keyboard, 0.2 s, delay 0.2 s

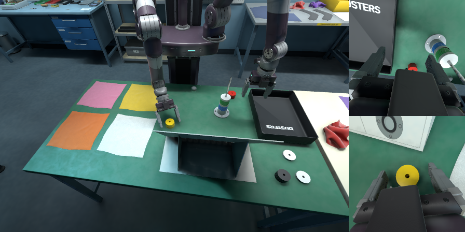R -50 674 532, 26 70 -67, -93 0 -36, 94. L 377 534 586, 0 100 0, -99 0 14, 94. Base. Camera 1503, -3 76 65, 100 4 0

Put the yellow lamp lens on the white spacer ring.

-
